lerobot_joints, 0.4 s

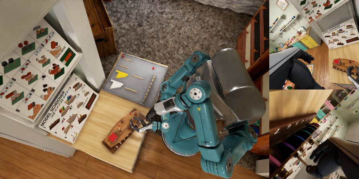R joints 40 0 -74 78 -58 -89 0, 540 -65 138, 55 -83 1, 83 55 -4, 18, tips 15 31 124, 21 63 125, 4 64 125. L joints 127 18 -62 89 82 -115 68, 448 71 571, 0 0 -100, -100 0 0, 96, tips 15 12 123, 21 -106 124, 4 -106 125. Torso joints 302. Base. Camera 622 282 1273, -12 -45 -88, -97 26 0
{"right_j1.pos": 40.1, "right_j2.pos": 0.2, "right_j3.pos": -73.8, "right_j4.pos": 77.7, "right_j5.pos": -57.5, "right_j6.pos": -89.3, "right_j7.pos": -0.2, "right_grip.pos": 19, "right_thumb_x.pos": 14.7, "right_thumb_y.pos": 30.7, "right_thumb_z.pos": 123.8, "right_index_x.pos": 20.8, "right_index_y.pos": 63.4, "right_index_z.pos": 124.9, "right_middle_x.pos": 3.8, "right_middle_y.pos": 64.1, "right_middle_z.pos": 125.0, "left_j1.pos": 127.4, "left_j2.pos": 17.9, "left_j3.pos": -62.2, "left_j4.pos": 88.8, "left_j5.pos": 82.3, "left_j6.pos": -115.3, "left_j7.pos": 67.6, "left_grip.pos": 100, "left_thumb_x.pos": 15.2, "left_thumb_y.pos": 12.0, "left_thumb_z.pos": 123.1, "left_index_x.pos": 21.2, "left_index_y.pos": -105.7, "left_index_z.pos": 124.2, "left_middle_x.pos": 4.1, "left_middle_y.pos": -106.2, "left_middle_z.pos": 125.3, "t1.pos": 302.0, "forward.pos": 0.0, "left.pos": 0.0, "turn_left.pos": 0.0}

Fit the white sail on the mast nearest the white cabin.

{"right_j1.pos": 35.9, "right_j2.pos": 3.7, "right_j3.pos": -78.2, "right_j4.pos": 91.4, "right_j5.pos": -60.7, "right_j6.pos": -98.4, "right_j7.pos": -5.8, "right_grip.pos": 19, "right_thumb_x.pos": 14.8, "right_thumb_y.pos": 30.1, "right_thumb_z.pos": 123.8, "right_index_x.pos": 20.6, "right_index_y.pos": 63.7, "right_index_z.pos": 124.9, "right_middle_x.pos": 3.8, "right_middle_y.pos": 64.4, "right_middle_z.pos": 124.9, "left_j1.pos": 127.4, "left_j2.pos": 17.9, "left_j3.pos": -62.2, "left_j4.pos": 88.8, "left_j5.pos": 82.2, "left_j6.pos": -115.3, "left_j7.pos": 67.6, "left_grip.pos": 100, "left_thumb_x.pos": 15.2, "left_thumb_y.pos": 12.0, "left_thumb_z.pos": 123.1, "left_index_x.pos": 21.2, "left_index_y.pos": -105.7, "left_index_z.pos": 124.2, "left_middle_x.pos": 4.1, "left_middle_y.pos": -106.2, "left_middle_z.pos": 125.3, "t1.pos": 302.0, "forward.pos": 0.0, "left.pos": 0.0, "turn_left.pos": 0.0}
